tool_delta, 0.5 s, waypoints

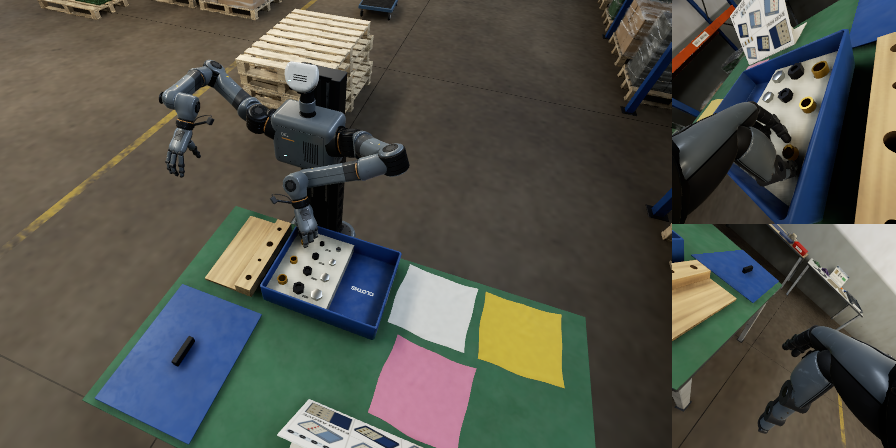R -542 926 1091, 0 100 0, -38 0 -92, 96, tips 17 -13 122, 29 106 123, 6 107 125, -18 107 121. L -85 1075 848, 0 100 0, -45 0 89, 16, tips 16 -24 123, 26 -69 125, 6 -44 74, -13 -40 66. Base. Camera 1985, 2 76 65, 100 -3 0

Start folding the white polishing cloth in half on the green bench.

R500500500 L500500480500500500501t500500500i500501500m500500500r500500501 B500500500
